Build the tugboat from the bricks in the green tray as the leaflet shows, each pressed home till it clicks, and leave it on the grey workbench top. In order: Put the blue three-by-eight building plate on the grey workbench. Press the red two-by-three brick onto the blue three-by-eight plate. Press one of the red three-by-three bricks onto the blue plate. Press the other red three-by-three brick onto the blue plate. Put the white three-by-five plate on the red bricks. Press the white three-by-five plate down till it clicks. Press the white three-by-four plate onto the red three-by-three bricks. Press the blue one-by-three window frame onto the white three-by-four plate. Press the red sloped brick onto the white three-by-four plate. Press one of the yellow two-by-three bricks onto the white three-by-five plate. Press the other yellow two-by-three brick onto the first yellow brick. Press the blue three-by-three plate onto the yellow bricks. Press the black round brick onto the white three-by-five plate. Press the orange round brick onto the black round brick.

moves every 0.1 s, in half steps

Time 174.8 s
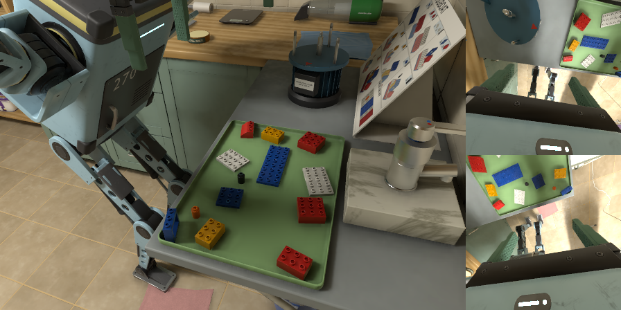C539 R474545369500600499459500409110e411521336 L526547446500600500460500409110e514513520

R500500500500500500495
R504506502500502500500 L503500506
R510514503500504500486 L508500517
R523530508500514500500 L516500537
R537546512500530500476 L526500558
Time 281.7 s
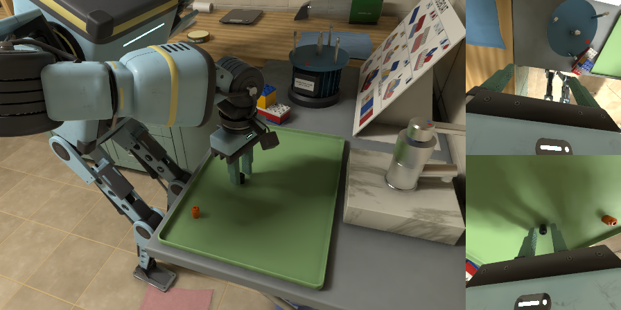C539 R501614372500600500435500424028e435542336 L545547490500600500460500408110e513523553

R500508500
hold
hold
R500500500500500500471
hold
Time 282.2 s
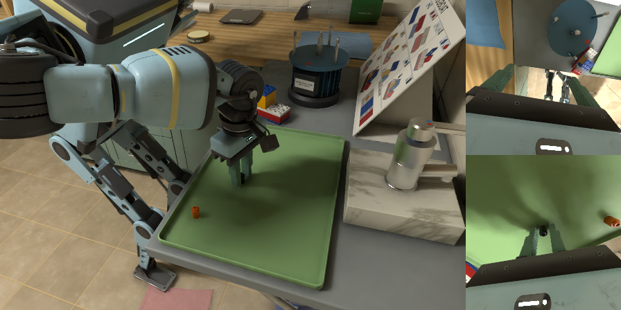C539 R501615372500600500435500424024e435542336 L545547490500600500460500408110e513523553

hold
hold
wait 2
R500488500
R500474502
R503452508e501476508
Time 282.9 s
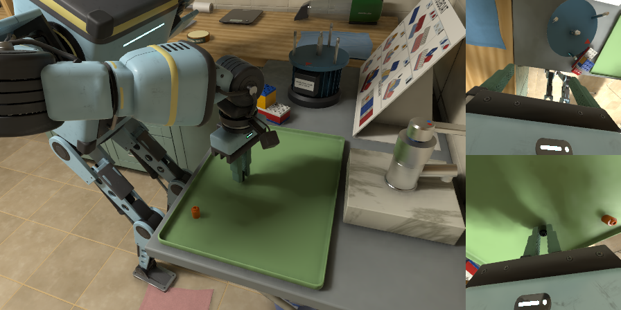C539 R501613372500600500435500424014e435541336 L545547490500600500460500408110e513523553

R508434517e503464514
R518428540e521462526
R527436564e538466538
R535450583e552468551
R538460593
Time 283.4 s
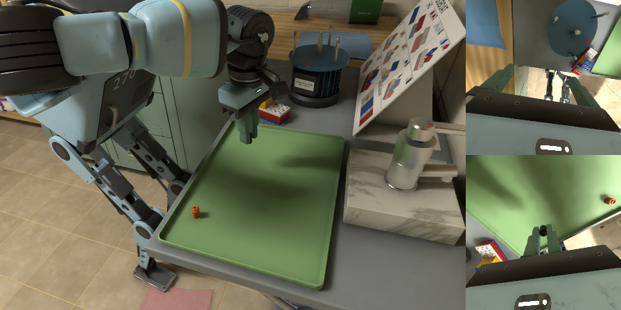C539 R506597382500600499435500424014e442532345 L545548490500600500460500408110e513523553

R540472598500502500500
R540480598
R542486598e558490574
R543488600e555490581
R543492600e551496583
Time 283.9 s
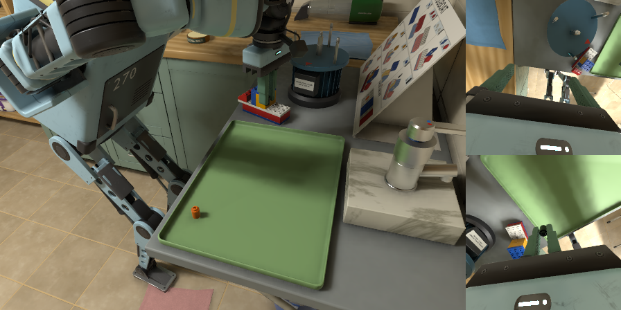C539 R519590412500600499435499424014e459529364 L545548490500600500460500408110e513523553

R540498598e547504584
R535508587e540510576
R528518572
R519522542
R508522515
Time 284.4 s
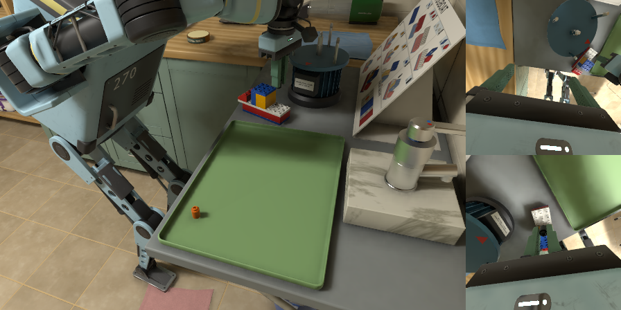C539 R527592432500600500435499424014e469532383 L545547490500600500460500408110e513522553

R502514502
hold
hold
hold
R498510500
R498522500500502498500
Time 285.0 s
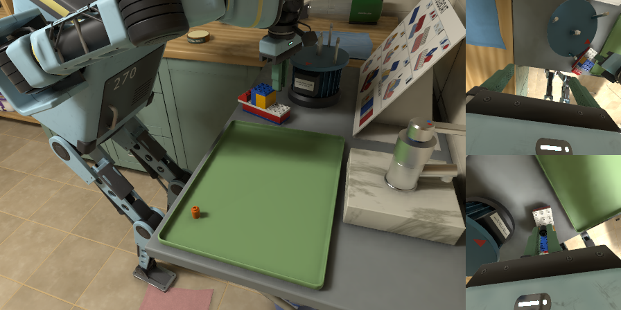C539 R527596433500600500435500424014e470533383 L545547490500600500460500408110e513522553

R500538500
R500548500
R500544498
R500532500
R500520500e502502504
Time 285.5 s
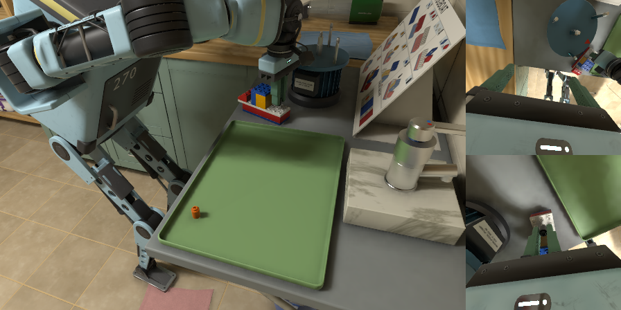C539 R527605433501600500434500425014e471538382 L545548490500600500460500408110e513523553

R500514500
R500510500
R500510500
R500512500498500500500
R500512500
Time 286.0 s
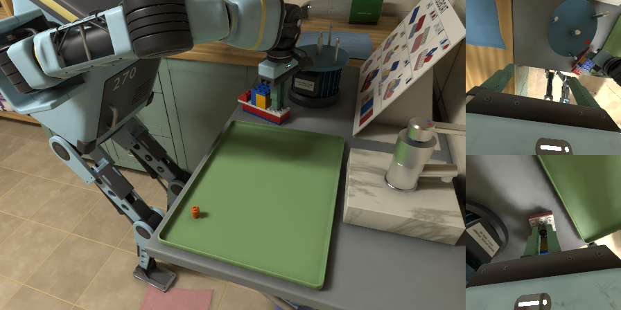C539 R527608433501600500434500425014e471538382 L545547490500600500460500408110e513522553

R500510500500500500500
hold
hold
R500506500
R500502500500500500514
hold
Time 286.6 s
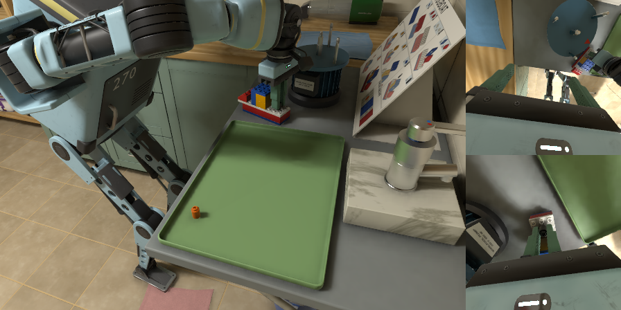C539 R527608433501600499434500425014e471538382 L545548490500600500460500408110e513523553

hold
hold
hold
hold
R500488500
R500472500
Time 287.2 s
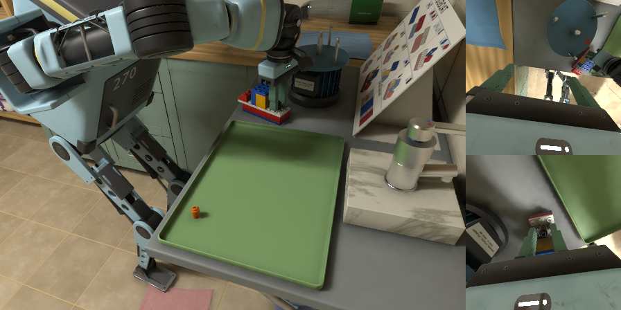C539 R527608433501600499434500425028e471538382 L545547490500600500460500408110e513522553

R500452500
R500438496
R492440485
R483454470e479470474
R468472443e469472449
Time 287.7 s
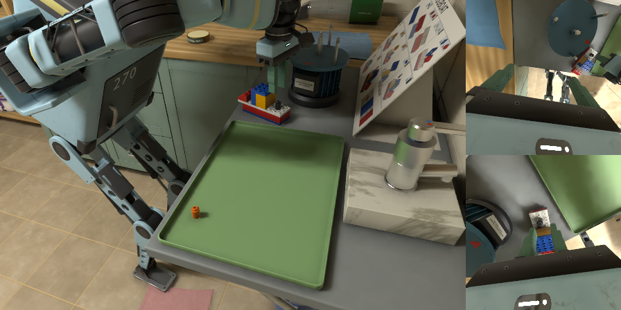C539 R525594430501600499434500425028e468531379 L545548490500600500460500408110e513523553

R455488420e456480424
R448500407500500502500e449490413
R446508403e445498413
R446514403e439504416
R446516405500498502500e435510420
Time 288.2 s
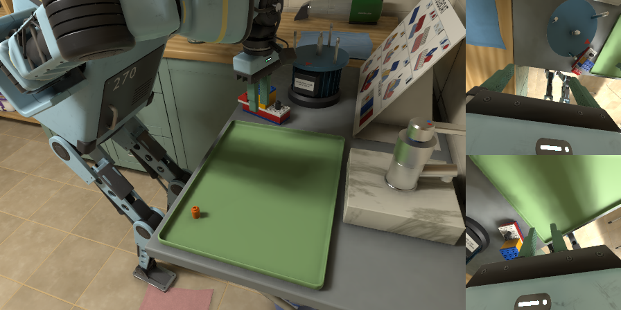C539 R512594405501600499434500425028e453529356 L545548490500600500460500408110e513523553

R446514405e432510427
R448514405e426510431
R448516405e425514437
R448516405
R446514405
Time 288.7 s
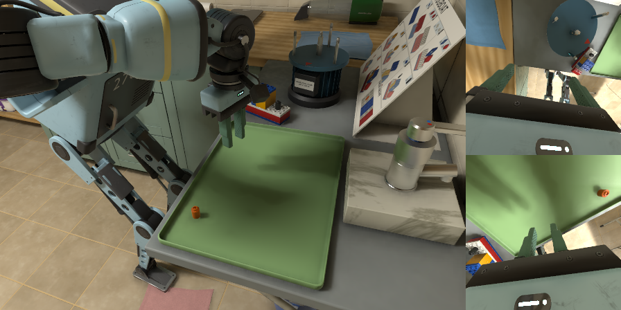C539 R498598382501600500435500424028e433533338 L545547490500600500460500408110e513523553

R446516403
R448520405e417528458
R448524409500498502500e422524468
R455528420
R463532435
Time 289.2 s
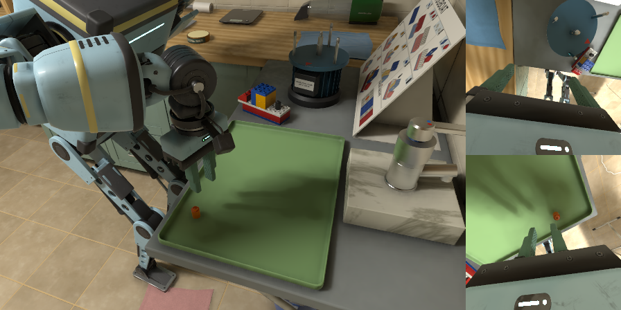C539 R483604355500600500436500424028e411541328 L545547490500600500460500408110e513523553

R478530458
R490524479500500500500
R497514492
hold
R500500502
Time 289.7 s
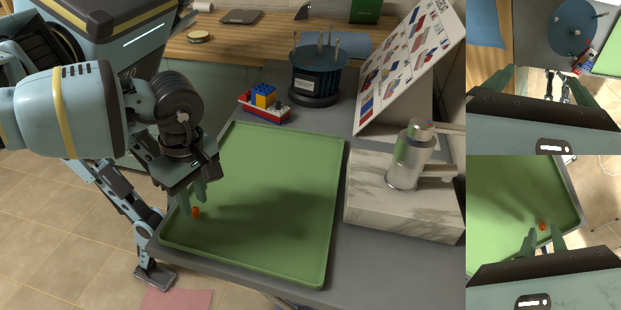C539 R479609348500600500436500423028e406544326 L545547490500600500460500408110e513523553

hold
hold
hold
R500506502
R500512504
R500520504
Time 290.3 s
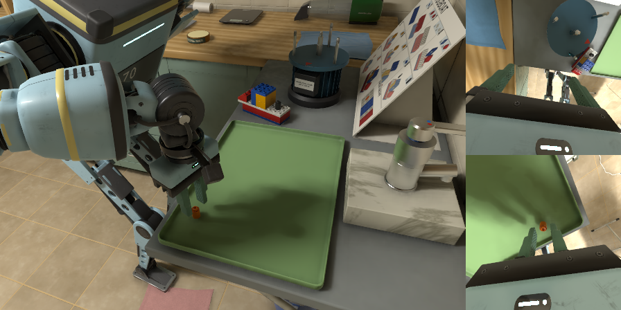C539 R479611349500600500436500424028e407545326 L545547490500600500460500408110e513523553

R500526502
R500524500
R500516500
hold
hold
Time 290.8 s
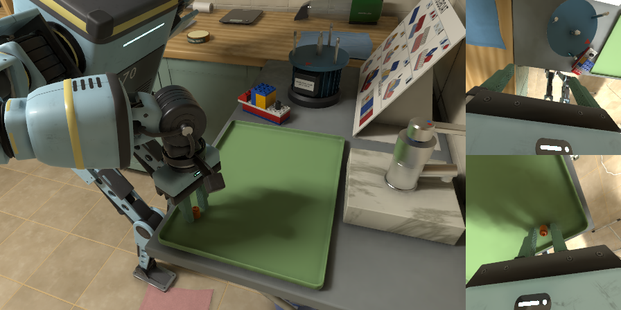C539 R479615349500600500436500423028e408547326 L545547490500600500460500408110e513523553

R500500500500500500472
hold
hold
hold
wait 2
R500490500
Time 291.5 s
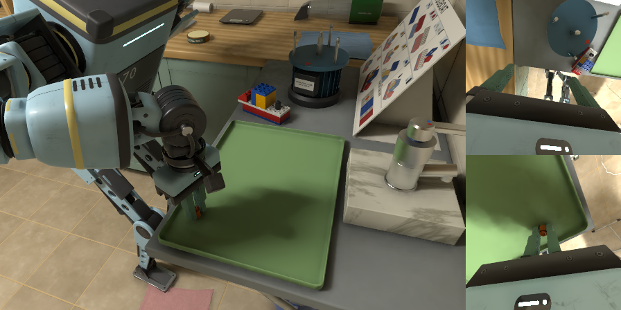C539 R479615349500600500436500423014e408547326 L545547490500600500460500408110e513523553

R500478500e498488502
R503460508e498478504
R510446519
R522444540
R537450561
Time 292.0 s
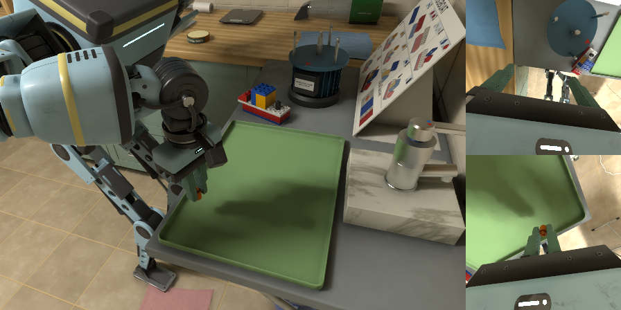C539 R482604354500600500436500424014e410541327 L545547490500600500460500408110e513523553

R544460576e565462527
R547468586500502500500e570462533
R549474587e574468538
R549480587e575474542
R549482587e575478548
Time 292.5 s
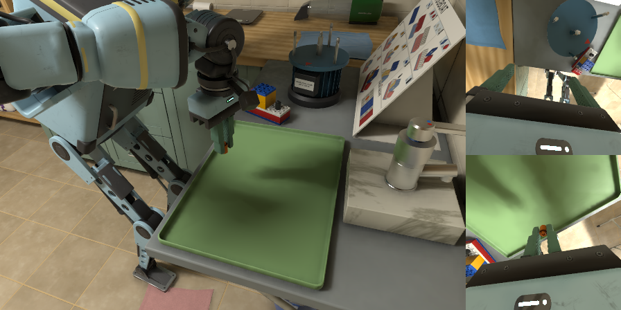C539 R493596374500600499435500424014e430532337 L545547490500600500460500408110e513522553

R550484589e572480553
R550488589e570484557
R550488589e569488561
R549488587500502500500e565488566
R549488587
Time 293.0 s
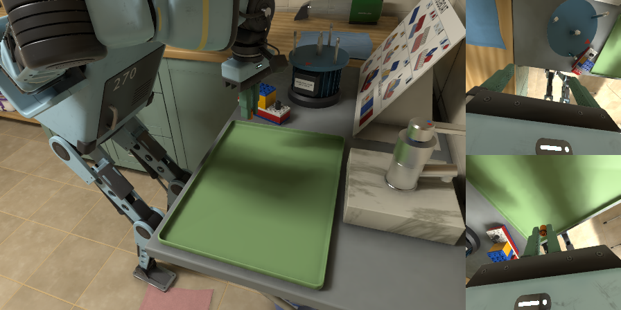C539 R508592401499600500435499424014e449528353 L545547490500600500460500408110e513523553

R552488589
R550492589
R550494589e551502581
R549498585500500498500e547506584
R542508574e538512572
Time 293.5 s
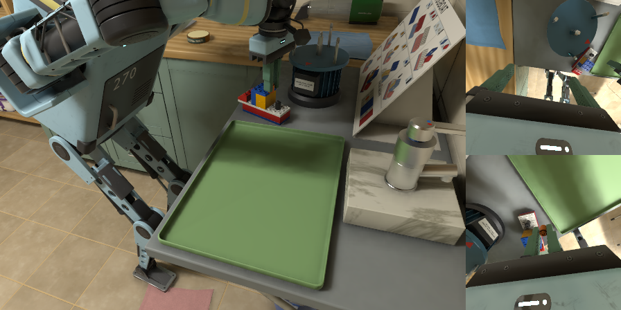C539 R521590422499600500434499425014e465529375 L545548490500600500460500408110e513523553

R532520559e530516559
R519524532
R507520511
R500512500
hold
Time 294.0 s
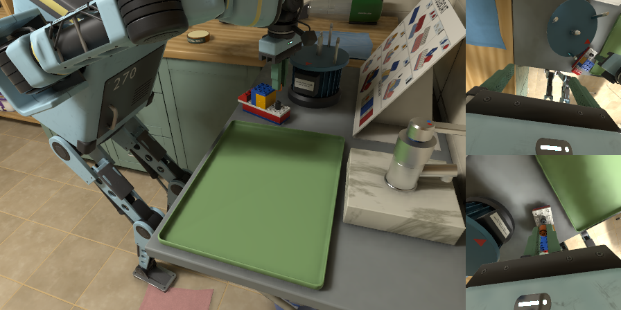C539 R527595433500600500434500425014e469532383 L545547490500600500460500408110e513523553

R500500500
hold
R500502500
R500512500
R502522500
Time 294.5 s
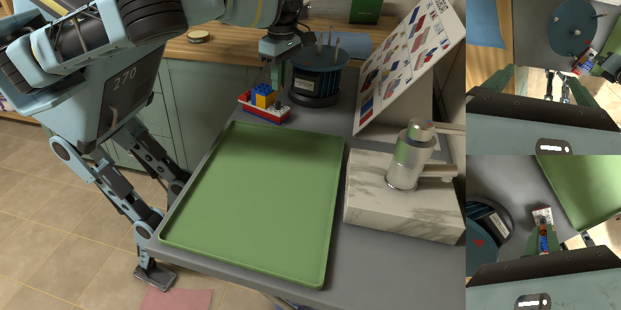C539 R527596433500600500434500425014e469532383 L545547490500600500460500408110e513523553

R502530500500500498500
R500532498
R500526498
R500516500
R500510502
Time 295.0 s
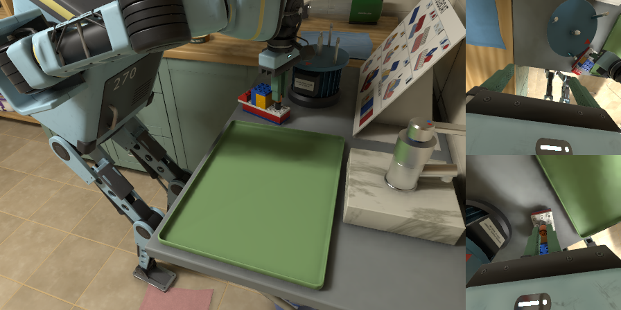C539 R527602433501600500434500425014e470536382 L545547490500600500460500408110e513523553

R498510500
R498514500
R498518500
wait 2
R498512502
R498504502
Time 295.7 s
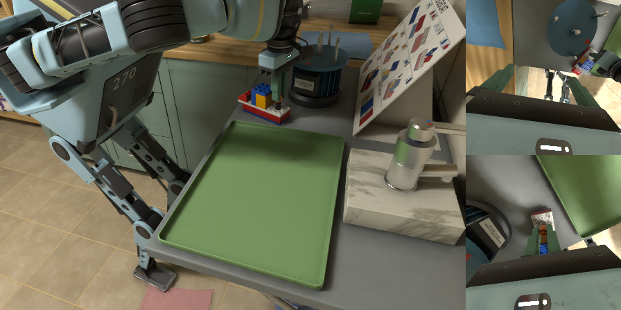C539 R527602433501600500434501425014e470536382 L545547490500600500460500408110e513523553

R498496502
R498490502e499488506
R500490500
hold
hold
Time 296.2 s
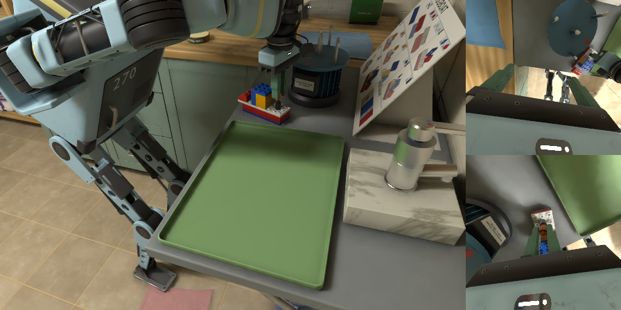C539 R527601433501600500434500425014e470534383 L545547490500600500460500408110e513522553

hold
R500502500
R500506500
R500510500
R500510500
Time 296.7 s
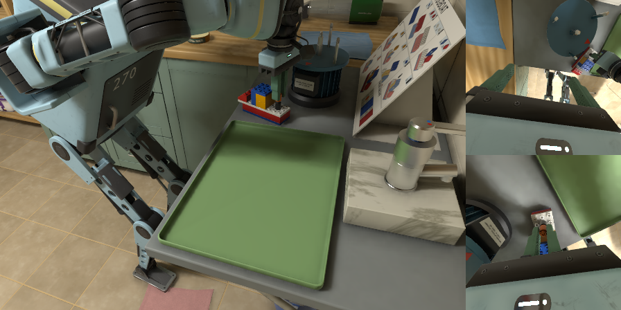C539 R527602433501600500434500425014e470535382 L545547490500600500460500408110e513522553

R500510500
R500510500
R500512500
R500512500
hold
hold
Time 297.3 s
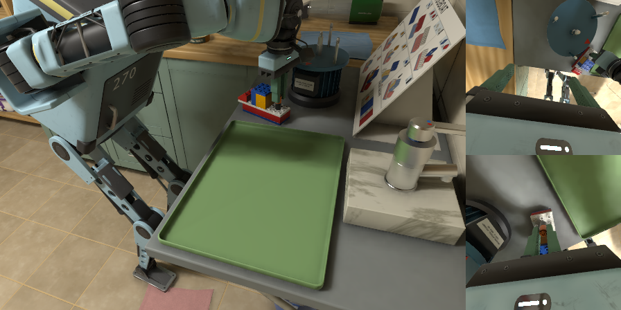C539 R527604433501600500434501425014e471536382 L545547490500600500460500408110e513522553

R500506500
R500502500500500500514
hold
hold
hold
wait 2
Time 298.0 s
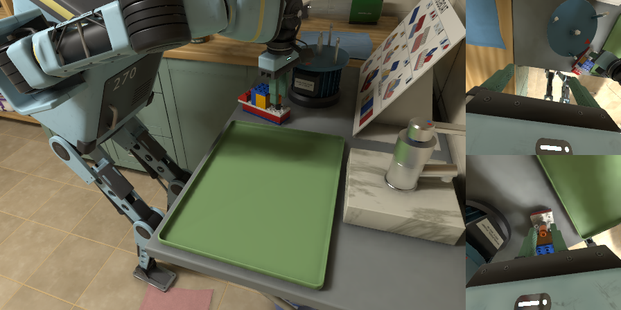C539 R527604433501600500434500425028e471536382 L545547490500600500460500408110e513522553

R500488500
R500474500500500500504
R500452500
R500434496500500500528
R496426478e481462490
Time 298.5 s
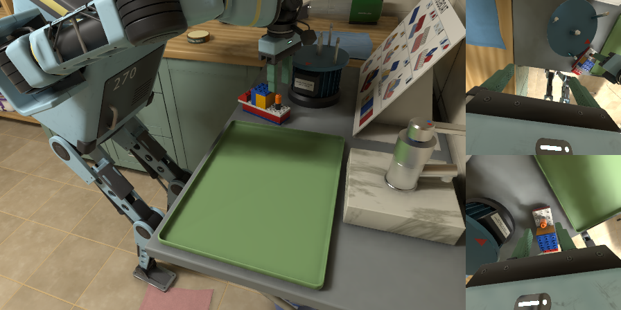C539 R527592432501600500434501425054e469532382 L545547490500600500460500408110e513522553

R491428457500500500535e473460475
R487444429
R483464411500500500519
R483478413
R484486425e469494451
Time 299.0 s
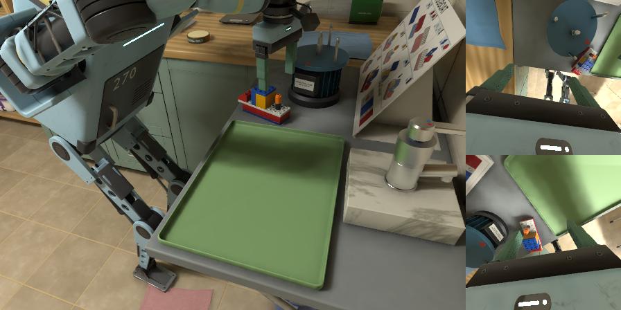C539 R523581414502600500434501425090e460526369 L545547490500600500460500408110e513522553

R489492449e477494468
R495494470
R499496486
hold
hold
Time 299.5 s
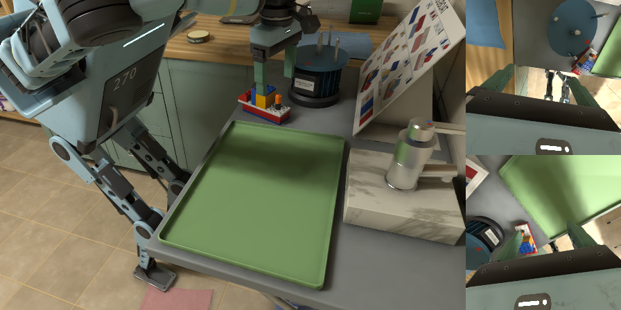C539 R522579406502600500434501425090e457525364 L545547490500600500460500408110e513523553

hold
hold
hold
hold
hold
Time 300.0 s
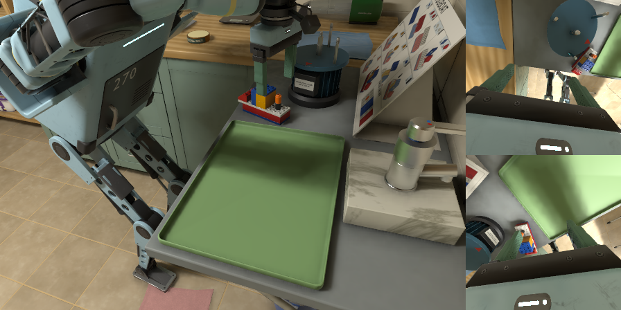C539 R522579406502600500434501425090e457525364 L545547490500600500460500408110e513523553

done
